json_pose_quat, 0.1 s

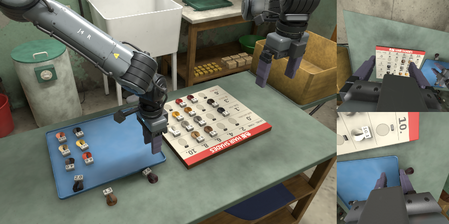R 287 -262 877, 0 0 -100, 100 8 0, 38. L 389 62 1082, 0 0 -100, 0 -100 0, 94. Base. Camera 821 -481 1461, -70 35 -62, 45 89 1
{"right": {"position": [0.287, -0.262, 0.877], "rotation": [0.002, 0.680, 0.733, 0.001], "gripper": 0.038}, "left": {"position": [0.389, 0.062, 1.082], "rotation": [0.000, 1.000, 0.000, 0.000], "gripper": 0.094}, "base": [0.000, 0.000, 0.000]}

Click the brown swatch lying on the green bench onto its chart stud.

{"right": {"position": [0.300, -0.304, 0.875], "rotation": [0.002, 0.524, 0.851, 0.000]}, "left": {"position": [0.388, 0.063, 1.082]}}
